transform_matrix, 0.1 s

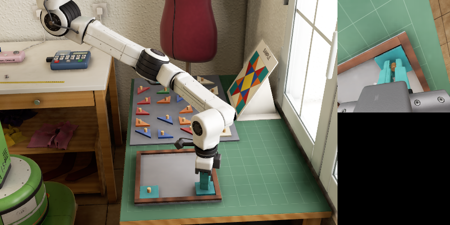R 795 -437 775, 0 0 -100, -29 -96 0, 10. Base. Camera 653 -1467 1652, 3 86 -51, 100 -5 -3
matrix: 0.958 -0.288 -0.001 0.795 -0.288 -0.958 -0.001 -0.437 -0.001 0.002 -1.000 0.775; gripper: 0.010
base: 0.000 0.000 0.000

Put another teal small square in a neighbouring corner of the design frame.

matrix: 0.958 -0.288 0.000 0.796 -0.288 -0.958 -0.002 -0.438 0.001 0.001 -1.000 0.771; gripper: 0.000
